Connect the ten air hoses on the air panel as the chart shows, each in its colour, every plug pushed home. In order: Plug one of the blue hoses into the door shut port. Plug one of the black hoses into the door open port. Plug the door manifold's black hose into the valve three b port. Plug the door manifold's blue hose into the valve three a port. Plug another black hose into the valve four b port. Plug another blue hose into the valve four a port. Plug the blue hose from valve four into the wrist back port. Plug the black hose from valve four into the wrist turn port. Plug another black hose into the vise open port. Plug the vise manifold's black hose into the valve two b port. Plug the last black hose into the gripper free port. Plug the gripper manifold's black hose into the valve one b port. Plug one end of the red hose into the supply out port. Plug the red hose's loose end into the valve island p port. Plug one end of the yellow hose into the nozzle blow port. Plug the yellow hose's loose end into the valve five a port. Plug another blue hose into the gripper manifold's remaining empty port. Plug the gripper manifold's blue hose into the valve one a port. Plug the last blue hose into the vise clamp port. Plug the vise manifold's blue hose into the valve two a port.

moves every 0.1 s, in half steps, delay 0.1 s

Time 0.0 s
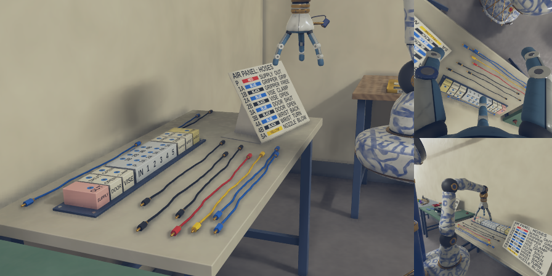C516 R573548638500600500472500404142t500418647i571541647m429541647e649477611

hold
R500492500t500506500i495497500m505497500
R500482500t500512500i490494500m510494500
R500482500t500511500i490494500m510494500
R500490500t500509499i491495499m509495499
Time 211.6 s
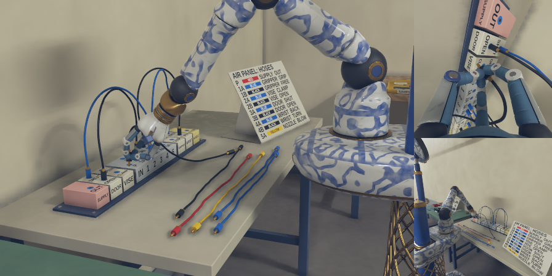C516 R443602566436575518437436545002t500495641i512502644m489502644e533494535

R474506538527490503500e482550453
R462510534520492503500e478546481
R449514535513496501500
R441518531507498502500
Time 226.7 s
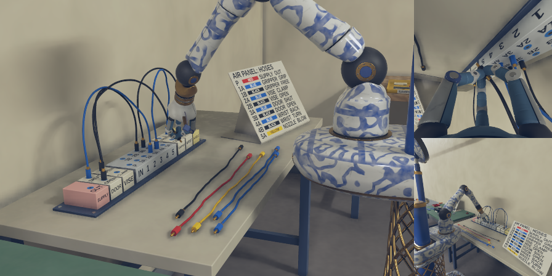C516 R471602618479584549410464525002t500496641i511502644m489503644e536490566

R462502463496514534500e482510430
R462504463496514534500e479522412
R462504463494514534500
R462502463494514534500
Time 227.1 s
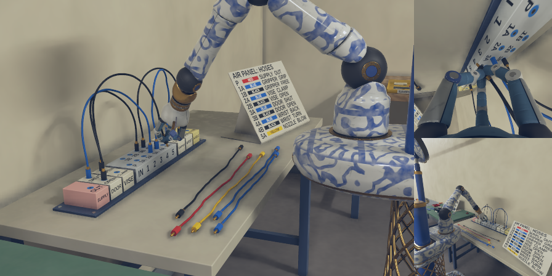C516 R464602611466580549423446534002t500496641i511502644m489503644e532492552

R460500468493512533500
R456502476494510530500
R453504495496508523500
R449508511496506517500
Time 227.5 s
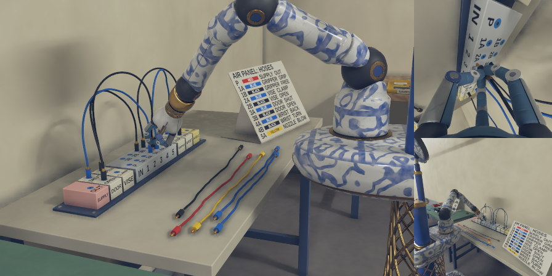C516 R453603604451572549443431545002t500496641i511502644m489503644e528503531

R450514530497502510500
R449516541500500504500
R454516541
R459516539
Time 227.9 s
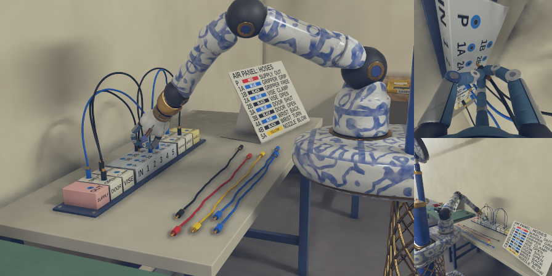C516 R442606610447570549448428547002t500496641i511502644m489503644e523510537

R467512532
R475508525
R488502513
R495500504
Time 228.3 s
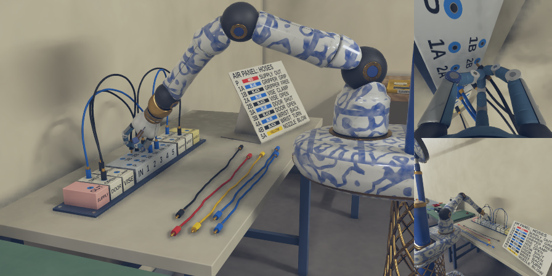C516 R435608616447570549448428547002t500496641i511502644m489503644e520513549

hold
hold
hold
R501512502492500497500
R493506503487500494500e516474603
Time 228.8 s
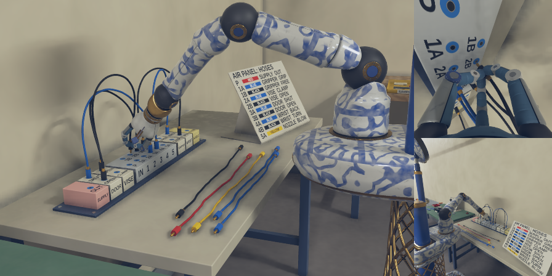C516 R435608617447570549448428547002t500496641i511502644m489503644e520513550

R490494506e517478583
R493496503e507494534
R499506496497498499500e498504507
R500506500
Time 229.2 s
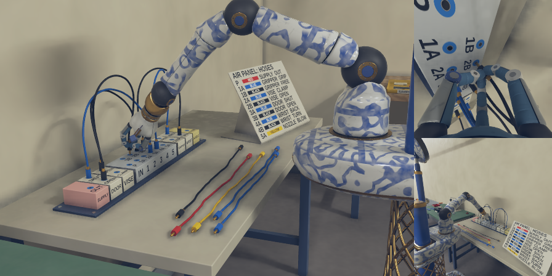C516 R434609617449573545447432551002t500496641i511503644m489503644e522510564

R501506504
R501508502
hold
R499510503
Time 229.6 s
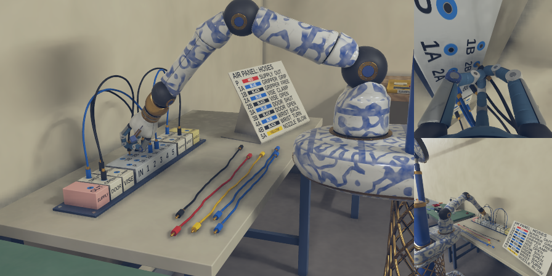C516 R434610617449574544446433551001t500497641i511503644m488503644e522511564

hold
hold
hold
hold
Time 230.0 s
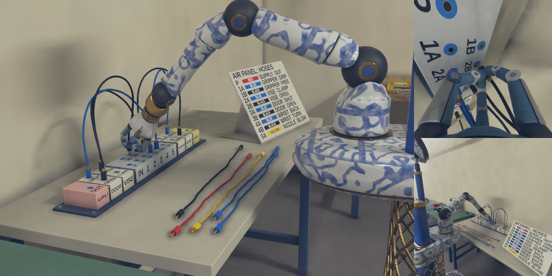C516 R434610618449574544446433551001t500498640i510504644m488503645e521511564

R499498498
R499490498
R500490500
R501494502
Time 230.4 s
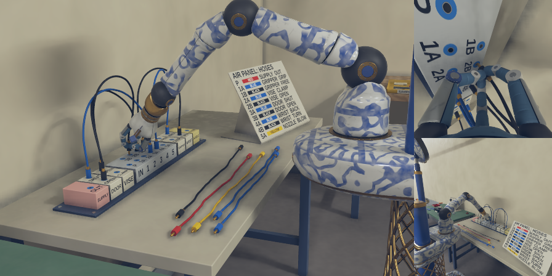C516 R433609617449574544446433551001t500498640i510504644m488503645e522510564

hold
R500498500
hold
hold
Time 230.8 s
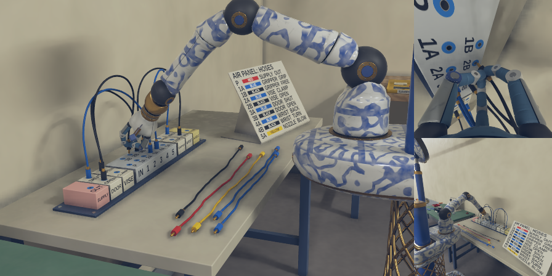C516 R434609618449574544446433551001t500498640i510504644m488503645e522510565

hold
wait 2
R502502499507500497500
R504502499513500495500
R501502497
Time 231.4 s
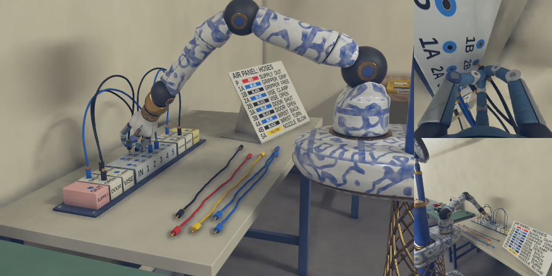C516 R434609618450573546445432549001t500498640i510504644m488503645e522510563

R500504500
R501506502
R500508500
R500508500
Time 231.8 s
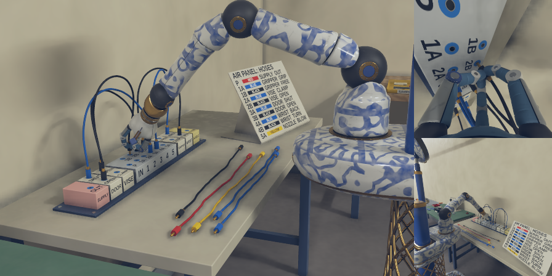C516 R434610617451573548445431547001t500498640i510504644m488503645e521512561

R500508500
hold
hold
hold
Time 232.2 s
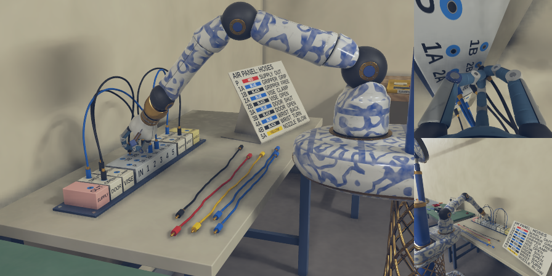C516 R434611617451572548445431547001t500498640i510504644m488503645e520513560

R502504499499500498500t500512492i472486477m529487477
R502508499499500496500t500513490i471485475m531486475
R500512500496500495500i470485475
R499514498493500494500
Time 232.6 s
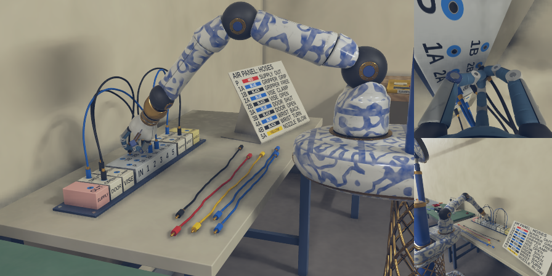C516 R434612617452573548444432547001t500498640i510504644m488503645e520513561

R501512497493500494500m531486474
R501514497495500493500
R502516499495500493500t500511492
R502518499493500494500
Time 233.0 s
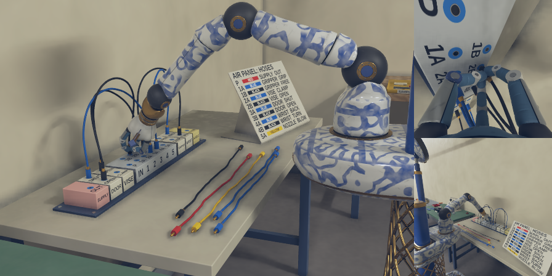C516 R434613617455576546442436550000t500500639i510505644m488503645e521513567

R501520497
R503520497497500497500
R503518497
Rt500510493
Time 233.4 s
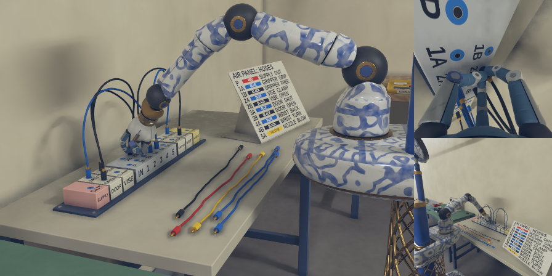C516 R434614617456578544441437551001t500501638i510505645m488504645e521514570

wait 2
R502510499t500507495i473485478m529487477
R502504499t500497502i485492490m517493490
R503494497t500484507i501501499m501502499
R505486496t500480508i507505502m495506502
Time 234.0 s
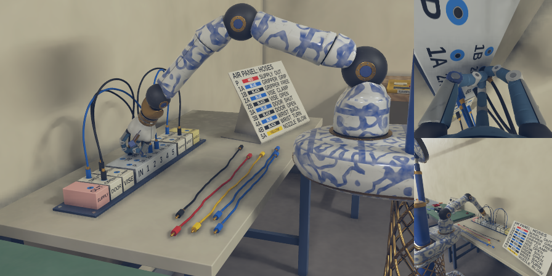C516 R434614617456578544440438551000t500500638i510505645m488504645e522514570

R510478492i507506502m494508502
R516476485m494507502
R525476475m497503501
R536480467i501500500m499500500
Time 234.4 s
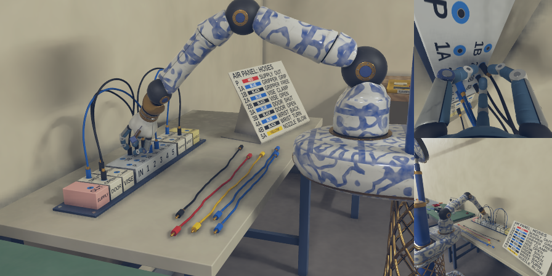C516 R436610615456579544440438551023t500481646i517510646m483510647e523509569

R549482455m501499500
R558486450501500497500
R561488453502498495500
R560492462503496492500
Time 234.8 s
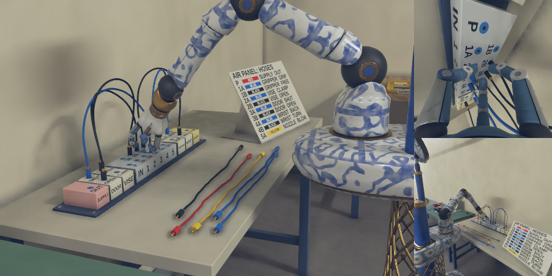C516 R446606606456579543440438551024t500480646i518510646m482510647e527500557

R555494481508492488500e519474471
R549494500512486482500e517476500
R543496516515482477500e516480524
R539498523516480475500e514484535
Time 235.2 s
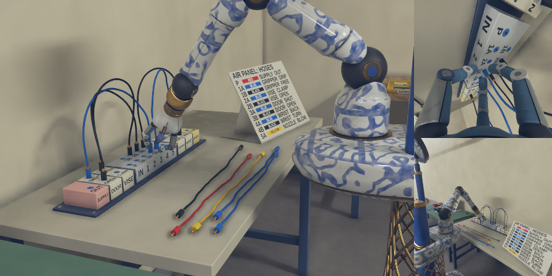C516 R458604602459580545432441543024t500480646i518510646m483510647e531494549

R537496529515478473500e513484538
R537496529513478473500e512486536
R537496529513478473500
R537496529513478473500
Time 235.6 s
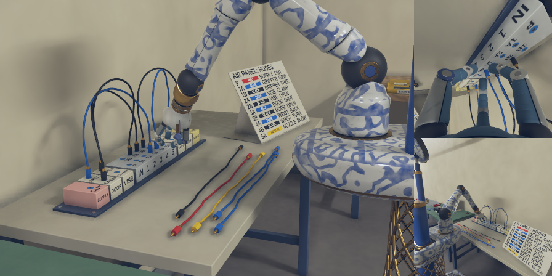C516 R466604608467581548416452524024t500480646i518510646m483510647e534490556

R537498529513478473500
R539500528513478472500
R538500531513478472500
R538498531511478472500
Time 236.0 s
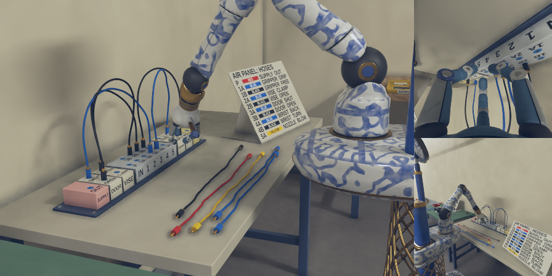C516 R475603614476582552405469505024t500480646i518510646m483510647e536488562

R538500531511478472500
R537500529511478472500
R537500529510476470500
R537498529508478471500
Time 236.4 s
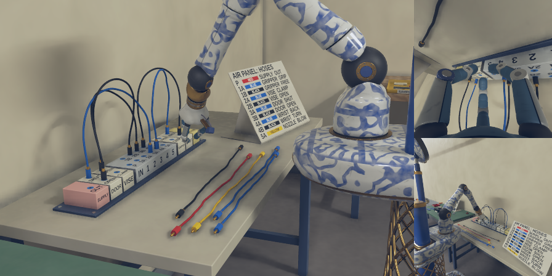C516 R483603621484582555402490486024t500480646i518510646m483510647e538487566

R537500529508478471500
R537500529508478471500
R538500531508478471500
R537500529506478470500
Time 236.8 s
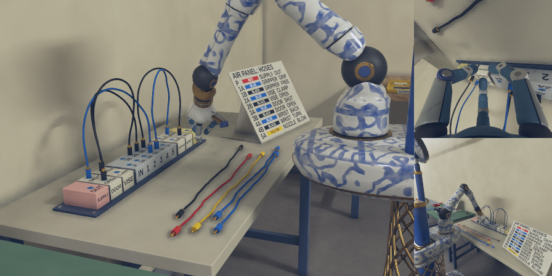C516 R491603627492581558406513469024t500480646i518510646m483510647e539487570

R537500529506478470500
R538500531506478470500
R538500531506480470500
R537502529505480468500
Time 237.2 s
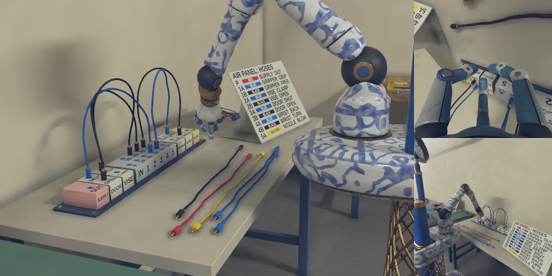C516 R500603634500579561418534455024t500480646i518510646m483510647e540487573

R537506529503478469500
R537510529503478469500
R536512527503480469500
R536514527503480469500
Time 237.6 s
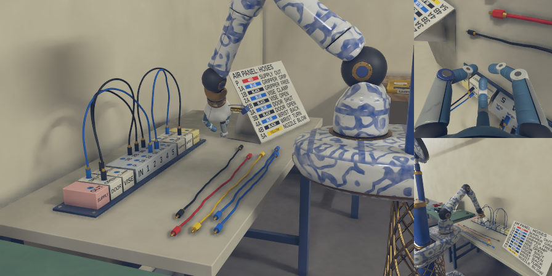C516 R508604640508577564436553444024t500480646i518510646m483510647e540488576

R535514529501480470500
R534514528501480470500
R533518526499480470500
R532522526500484472500
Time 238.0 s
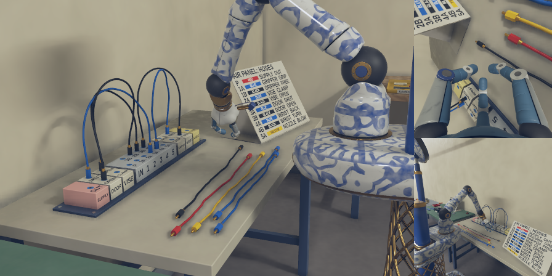C516 R516607646516573566460566437024t500480646i518510646m483510647e539491579

R526528524500488478500
R518534519499492487500
R510536513500496494500
R505534509
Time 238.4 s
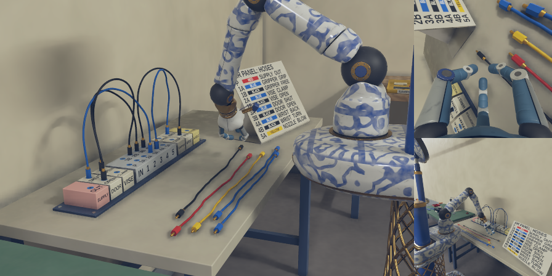C516 R522614651521571568478571433024t500480646i518510646m483510647e536497583

R501520504500498500500
R500506500500498500500
hold
R500500500
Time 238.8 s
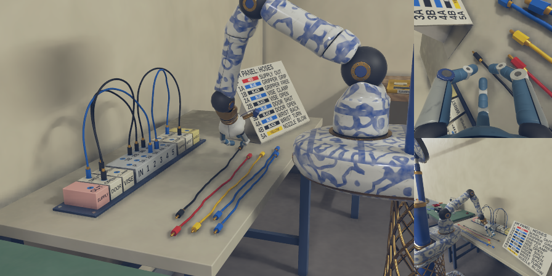C516 R522618652521570568479571433024t500480646i518510646m483510647e533501584

hold
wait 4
R504506522502502499500
R508512544504504499500
R510516554504504499500
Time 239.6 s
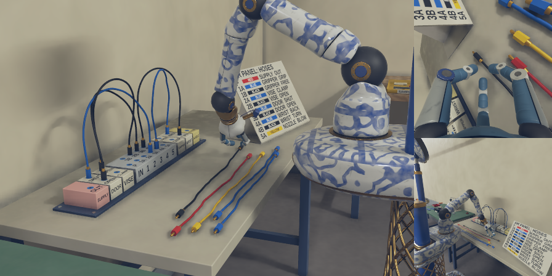C516 R523619654521570568479572433024t500480646i518510646m483510647e533502585

R509514550504504499500
R508516544e500526528
R508520538504502500500e499528524
R505522524
